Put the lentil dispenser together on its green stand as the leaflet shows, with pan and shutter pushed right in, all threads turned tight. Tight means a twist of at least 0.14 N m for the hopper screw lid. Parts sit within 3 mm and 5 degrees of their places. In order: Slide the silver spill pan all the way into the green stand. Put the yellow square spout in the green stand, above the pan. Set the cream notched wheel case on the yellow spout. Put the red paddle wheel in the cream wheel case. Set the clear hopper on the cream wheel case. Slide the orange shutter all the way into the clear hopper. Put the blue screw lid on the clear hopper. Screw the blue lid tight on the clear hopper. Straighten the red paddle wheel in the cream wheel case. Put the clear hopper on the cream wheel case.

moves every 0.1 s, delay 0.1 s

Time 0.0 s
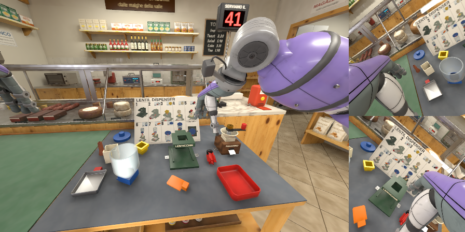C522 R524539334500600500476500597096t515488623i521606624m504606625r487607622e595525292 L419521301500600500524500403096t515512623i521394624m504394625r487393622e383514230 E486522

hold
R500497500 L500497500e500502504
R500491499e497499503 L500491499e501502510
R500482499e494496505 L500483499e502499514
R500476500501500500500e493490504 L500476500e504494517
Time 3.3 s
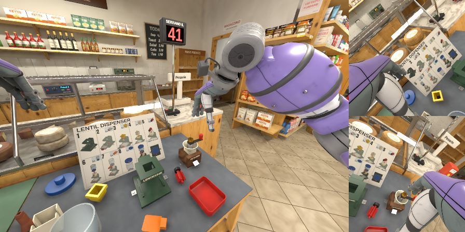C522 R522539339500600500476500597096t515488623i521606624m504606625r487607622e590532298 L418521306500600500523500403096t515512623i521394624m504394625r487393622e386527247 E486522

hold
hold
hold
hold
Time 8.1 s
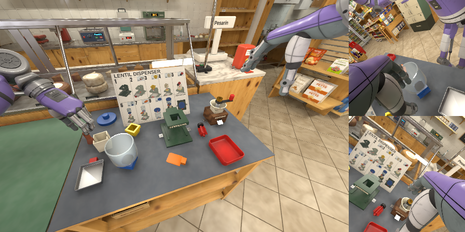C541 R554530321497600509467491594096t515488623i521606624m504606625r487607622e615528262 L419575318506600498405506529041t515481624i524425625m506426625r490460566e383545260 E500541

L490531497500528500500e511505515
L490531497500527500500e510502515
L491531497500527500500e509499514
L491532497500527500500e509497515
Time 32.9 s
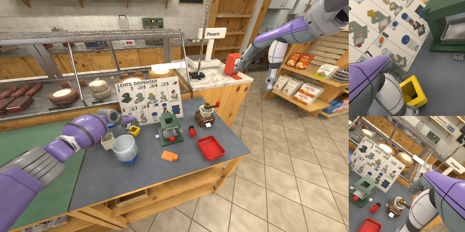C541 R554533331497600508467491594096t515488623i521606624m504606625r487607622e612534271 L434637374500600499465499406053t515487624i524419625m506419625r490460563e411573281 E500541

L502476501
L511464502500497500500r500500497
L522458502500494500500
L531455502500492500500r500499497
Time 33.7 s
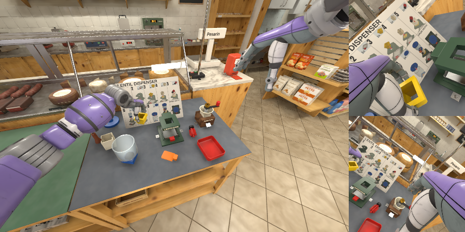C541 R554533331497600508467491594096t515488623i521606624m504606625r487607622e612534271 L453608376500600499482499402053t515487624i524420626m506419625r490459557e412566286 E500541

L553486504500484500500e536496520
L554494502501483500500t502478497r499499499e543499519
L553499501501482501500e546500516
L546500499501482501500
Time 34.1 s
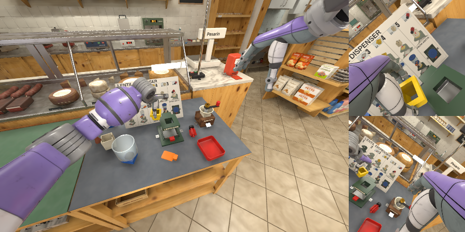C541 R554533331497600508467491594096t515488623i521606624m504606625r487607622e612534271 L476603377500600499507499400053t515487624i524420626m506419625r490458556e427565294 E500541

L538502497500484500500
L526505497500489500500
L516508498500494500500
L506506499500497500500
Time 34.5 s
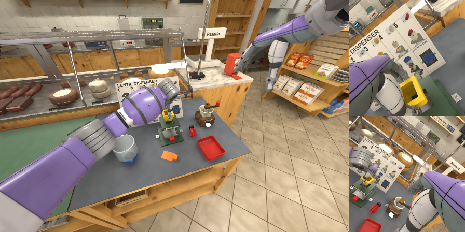C541 R554533331497600508467491594096t515488623i521606624m504606625r487607622e611534271 L490604376500600499528499404053t515487624i524420626m506419625r489457556e444564298 E500541

hold
hold
hold
hold
L499507500500500499500
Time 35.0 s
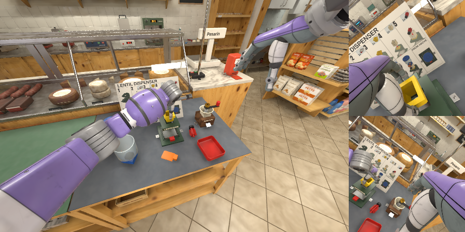C541 R554533331497600508467491594096t515488623i521606624m504606625r487607622e612534271 L491605376500600499529500404053t515487624i524420626m506419625r489457556e446565298 E500541

L499514501
L499519501
L500520500501500499500
L500517499
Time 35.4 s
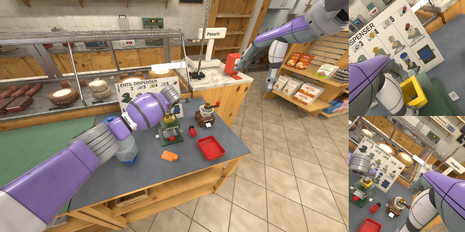C541 R554533331497600508467491594096t515488623i521606624m504606625r487607622e612534271 L491611376501600499529499404053t515487624i524420626m506420625r489457556e446567297 E500541

L499513500
L500507500
hold
hold
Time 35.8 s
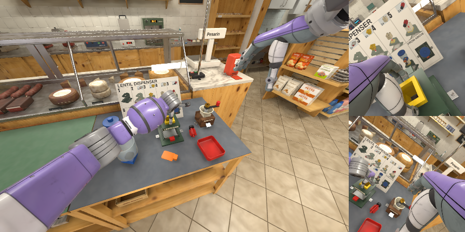C541 R554533331497600508467491594096t515488623i521606624m504606625r487607622e612534272 L491615376502600501529500404053t515488624i524420626m506420625r489457556e446569296 E500541

hold
L500500501500500500500
hold
hold
hold
L500500500
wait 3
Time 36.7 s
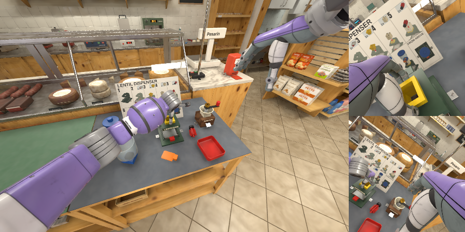C541 R554533331497600508467491594096t515488623i521606624m504606625r487607622e612534271 L491615376502600501529500404053t515488624i524420626m506420625r489457556e446569296 E500541

Lt501479497i500510499m500509498
Lt500490499i500505499m500504499
Lt500501500i499500500m499500500
Li499499500m500499500
Lt500501500i500498500m500498500
Lt500501500i500498500m500497500
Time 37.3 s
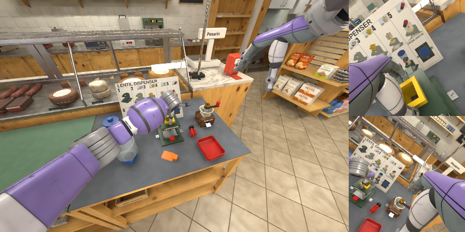C541 R554533331497600508467491594096t515488623i521606624m504606625r487607622e612534271 L491615376501600501529500404056t515490624i523419626m506419625r489457556e446569296 E500541

Lt500503500i500497500m500496500
Lt500508500i500491500m500490500r500501504
Lt500508500i500491500r500501505
Lr501501505
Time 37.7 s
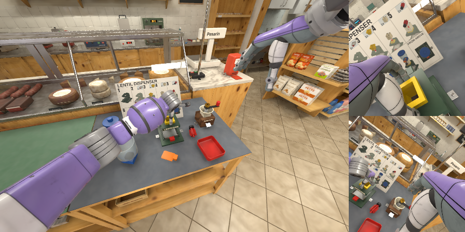C541 R554533331497600508467491594096t515488623i521606624m504606625r487607622e612534271 L491615376502600501529500404068t515495625i524413626m506412625r489458558e446569296 E500541

Lt500502500m500497500r501501505
L499493500499500500500m500499500r501501505
L498483500r500501504
L485480496499499502500
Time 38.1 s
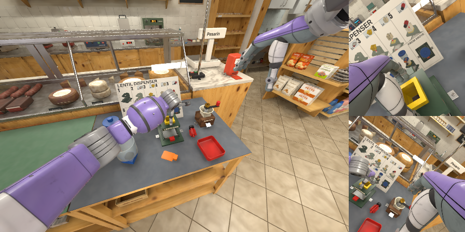C541 R554533331497600508467491594096t515488623i521606624m504606625r487607622e612534271 L491613376501600500530500404076t515499625i523408626m506408625r490459564e446569296 E500541

L464487490498498505500m500501500
L449497487498497506500
L443504486498497506500e458504488
L443507485498497506500e459502486
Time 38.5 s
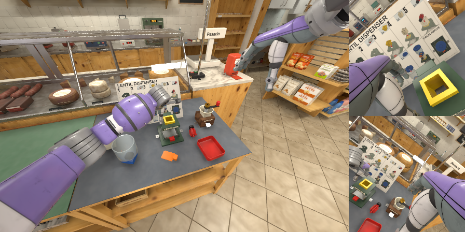C541 R554533331497600508467491594096t515488623i521606624m504606625r487607622e612534271 L474609372495600498533500405075t515499625i523408626m506408625r490460566e436569294 E500541

L445508485497497506500e462501485
L446508485497497507500
L444508485497497507500
L443507486497497506500
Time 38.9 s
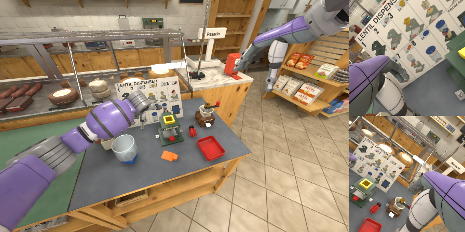C541 R554533331497600508467491594096t515488623i521606624m504606625r487607622e612534271 L450612365485599494537500407075t515498625i523408626m506408625r490460566e418570288 E500541

L442508485497497506500
L445508486497497506500e471494481
L443508486497497507500e472492481
L447508486497497506500e476493481
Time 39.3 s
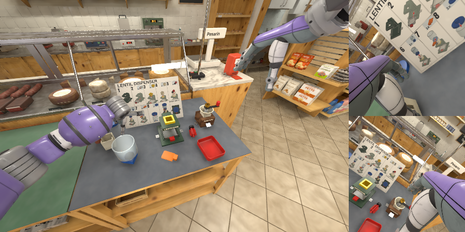C541 R554533331497600508467491594096t515488623i521606624m504606625r487607622e612534271 L425615358477597489541500409075t515498625i523408626m506408625r490460566e405568279 E500541

L454509487498498505500e481495483
L466510491498498504500
L476512494499499503500
L488509497
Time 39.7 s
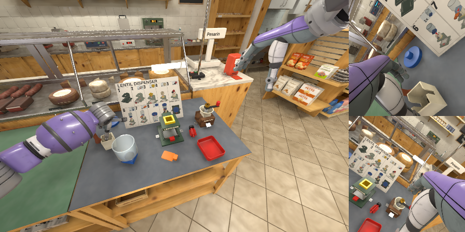C541 R554533331497600508467491594096t515488623i521606624m504606625r487607622e612534271 L407619354471594485544500410075t515498625i523408626m506408625r490460566e396566272 E500541

L495504499500500501500
hold
hold
L501509500499499500500
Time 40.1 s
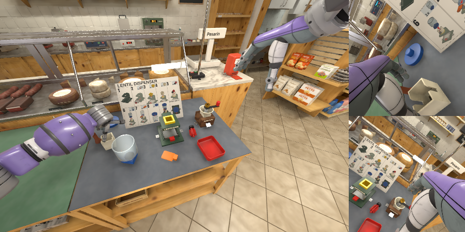C541 R554533331497600508467491594096t515488623i521606624m504606625r487607622e612534271 L404621353469594485544500410075t515498625i523408626m506408625r490460566e396567271 E500541

L501518500
L501523500
L500522500
L500519499
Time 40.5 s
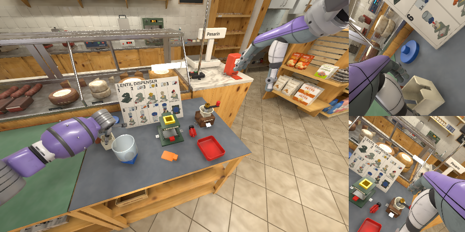C541 R554533331497600508467491594096t515488623i521606624m504606625r487607622e612534271 L404628353470594484545499411075t515498625i523408626m506408625r490460566e397569271 E500541

L500514500
L500508500
hold
hold
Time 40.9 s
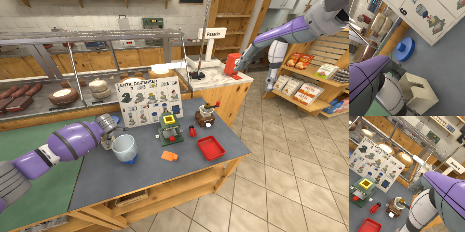C541 R554533331497600508467491594096t515488623i521606624m504606625r487607622e612534271 L405633353470594484544499410075t515498625i523408626m506408625r490460566e399572271 E500541

hold
Lt500498500i500502500m500503500
Lt500496500i500504500m500505500
Li500504500m500505500
Lt500496500i500504500m500505500
Lt500496500i500505500m500505500
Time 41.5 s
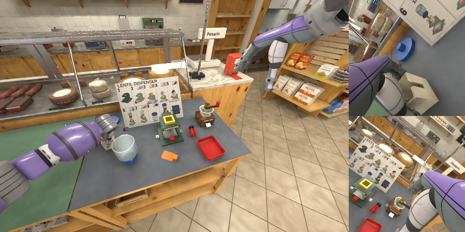C541 R554533331497600508467491594096t515488623i521606624m504606625r487607622e612534271 L405633353470594484544499410069t515496625i523412625m506413625r490460566e399572271 E500541

Lt500496500m500505500
Lt500496500i500505500m500505500
Lt500496500i500505500m500505500
Lt500496500i500505500m500505500
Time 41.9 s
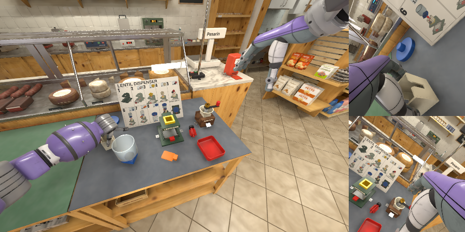C541 R554533331497600508467491594096t515488623i521606624m504606625r487607622e612534271 L405633353470594484544499410059t515491625i523417625m506418625r490460566e399572271 E500541

Lt500501500i500505500m501500500
Lt500497500i500501500m500501500
Lt501489499i500504499m500504499r500500499
Lt501480498i499507499m500509498r500500497
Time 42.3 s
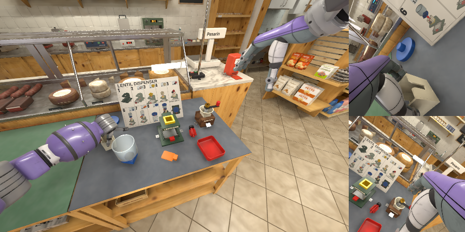C541 R554533331497600508467491594096t515488623i521606624m504606625r487607622e612534271 L405633353470594484544499410056t515492625i524421626m506420625r490460566e399572271 E500541

Lt501479498i499509499m500510498
L500498500t501478497i499511499m500512498r500500497
L501487500i499512499r500500497
L504476502500502500500
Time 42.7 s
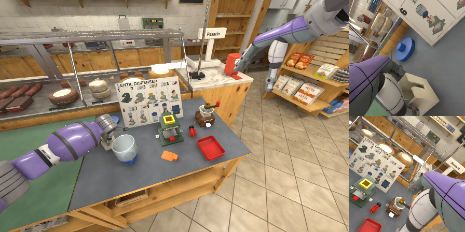C541 R554533331497600508467491594096t515488623i521606624m504606625r487607622e612534271 L405633353470594484544499410053t515488624i523420625m507421625r490460563e399571271 E500541

L519471506500511500500r500500497e494488503
L534473509500519500500e497489506
L543476511500524500500r500499497
L545480512500525500500
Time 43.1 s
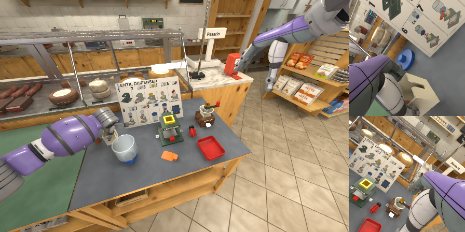C541 R554533331497600508467491594096t515488623i521606624m504606625r487607622e612534271 L412622355467594489530500405053t515489624i523421626m507421626r490460559e397567272 E500541

L546482512500526500500
L545482512500526500500r500499498
L545482512500526500500
L545481513500526499500
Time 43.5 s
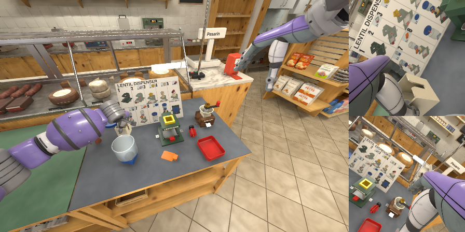C541 R554533331497600508467491594096t515488623i521606624m504606625r487607622e612534271 L431614361465594502493500400053t515489624i523421626m507421626r490458557e400566276 E500541

L544482512500525499500e510490515
L544481512500526499500
L543482511500525500500
L544483511500526500500
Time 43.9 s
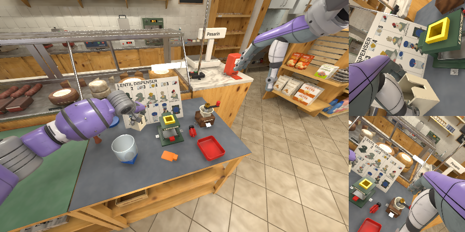C541 R554533331497600508467491594096t515488623i521606624m504606625r487607622e612534271 L451606367469594515455500411053t515489624i523421626m507421626r490458556e404562282 E500541

L544485510500526499500
L543486509500525499500
L542488508500525500500
L541490508500525500500
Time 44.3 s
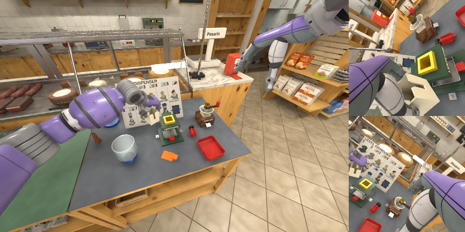C541 R554533331497600508467491594096t515488623i521606624m504606625r487607622e612534271 L470599371477594526425500434053t515489624i523421626m507421626r490458556e413559290 E500541

L537494506500523500500
L532497505500519499500
L523502504500514499500
L514505503501509500500
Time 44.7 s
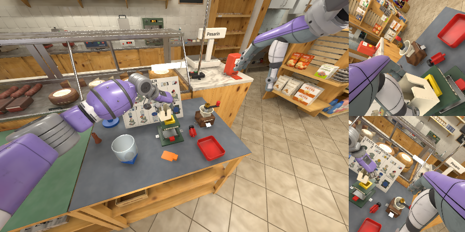C541 R554533331497600508467491594096t515488623i521606624m504606625r487607622e612534271 L487596374487594531407500462053t515489624i523421626m507421626r490458556e423557296 E500541

L507504501501505500500
hold
L500500500500500500500
L499500500
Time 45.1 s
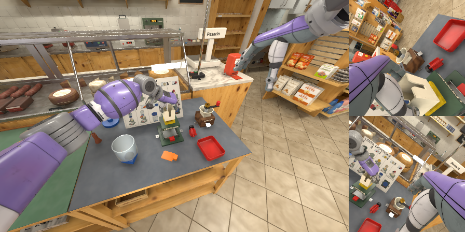C541 R554533331497600508467491594096t515488623i521606624m504606625r487607622e612534271 L491598375490594533404500471053t515489624i523421626m507421626r490458556e427557297 E500541

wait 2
L500503500
L501506500501501500500
L501506500
L501505500
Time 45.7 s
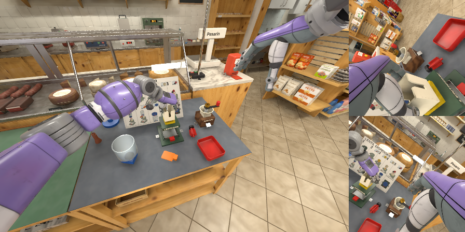C541 R554533331497600508467491594096t515488623i521606624m504606625r487607622e612534271 L491599375490594534404500471053t515489624i523421626m507421626r490458556e427558297 E500541

L500506500
L500506500
hold
hold
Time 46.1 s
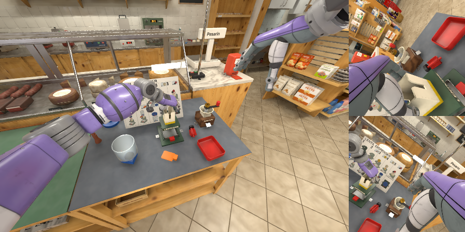C541 R554533331497600508467491594096t515488623i521606624m504606625r487607622e612534271 L491602375490594534404500472053t515489624i523421626m507421626r490458556e427559296 E500541

L500500500
hold
Lt500484498i500508499m500509498r500499500
Lt500495500i500503500m500503500
Lt500501500i500499500m500499500r500501500
Lt500501500i500498500r500501500
Lt500501500i500498500m500498500
Lt500502500i500497500m500497500
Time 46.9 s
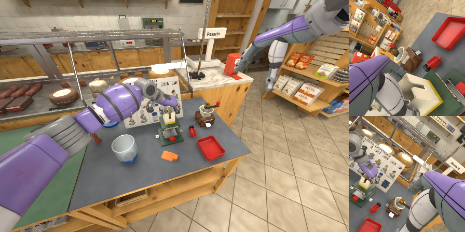C541 R554533331497600508467491594096t515488623i521606624m504606625r487607622e612534271 L491602375490594534404500472057t515491624i524419626m507419626r490458556e427559296 E500541

Lt500505500i500494500m500492500r500500502
Li500494500r500501505
Lt500502500r500501505
Lm500499500r500501506
L500498500t500499500r500501506
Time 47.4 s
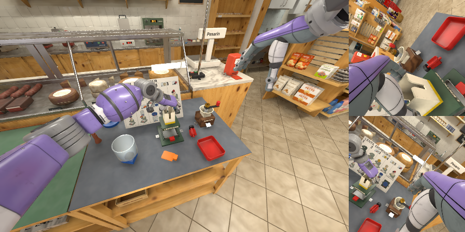C541 R554533331497600508467491594096t515488623i521606624m504606625r487607622e612534271 L491602375490594534404500472068t515495624i524413626m507412626r490459560e427559296 E500541

L500489500
L500478500e497486504
L500469500
L500467500
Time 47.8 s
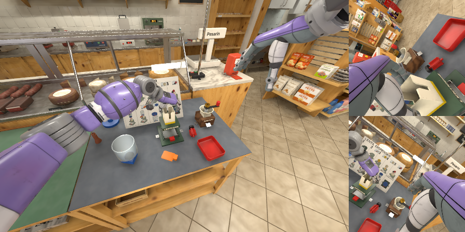C541 R554533331497600508467491594096t515488623i521606624m504606625r487607622e612534271 L491597375490594534404500472067t515495624i524413626m507412626r490460565e427557297 E500541

L500473500
L500481500
L500490500
hold
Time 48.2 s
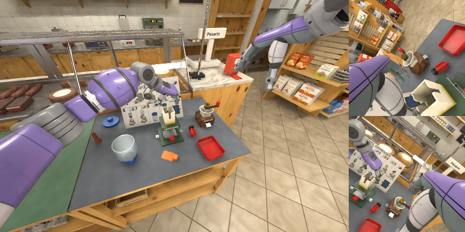C541 R554533331497600508467491594096t515488623i521606624m504606625r487607622e612534271 L491586375490594534404500472067t515495624i524413626m507412626r490460566e426551299 E500541

hold
hold
B501498500
B503493500
B505488500
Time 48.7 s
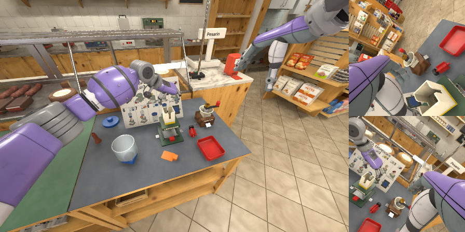C541 R554533331497600508467491594096t515488623i521606624m504606625r487607622e612534271 L492585375490593534404500472067t515495624i524413626m507412626r490460566e426551299 E500541

B508484500
B510480500
B511475500
B513472500
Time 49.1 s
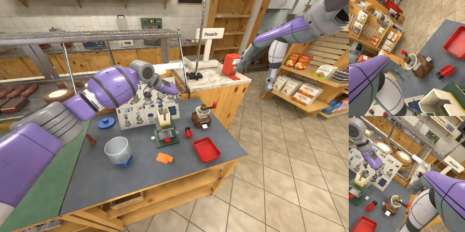C541 R554533331497600508467491594096t515488623i521606624m504606625r487607622e611534271 L491585375490594534404500472067t515495624i524413626m507412626r490460566e425551298 E500541

B514469500
L501500501 B515467500
B517464500
B517464500
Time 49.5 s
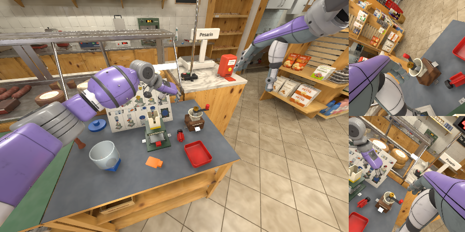C541 R554533331497600508467491594096t515488623i521606624m504606625r487607622e610534270 L491585376490594534404500472067t515495624i524413626m507412626r490460566e424551298 E500541

B517463500
B517462500
B517463500
B517465500
